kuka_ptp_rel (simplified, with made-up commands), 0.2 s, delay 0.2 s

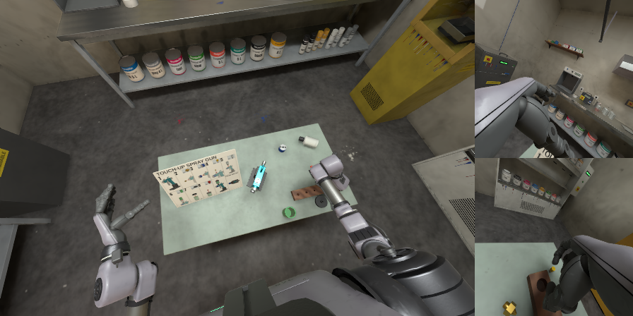R joints -11 29 81 2 -97 139, 234 -572 102, 2 -5 -100, -76 -65 1, 20, tips 15 22 109, 23 70 110, 5 43 75, -11 40 66, -27 38 60. L joints -40 23 139 -36 -25 121, 383 286 452, 78 -52 -36, -61 -76 -22, 96, tips 15 12 123, 26 -105 124, 5 -106 125, -16 -106 122, -40 -102 103. Torso joints 711. Base. Head -18 69. Camera 213 -17 958, 34 -11 -93, -31 -95 0

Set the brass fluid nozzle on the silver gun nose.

R: PTP_REL {A1 -0.13, A2 0.09, A3 0.06, A4 0.08, A5 0.02, A6 0.04}
L: PTP_REL {A1 -0.10, A2 -0.21, A3 0.05, A4 0.07, A5 0.09, A6 -0.23}
SET_base({forward 0.2, left 0.0, turn_left 1.48})
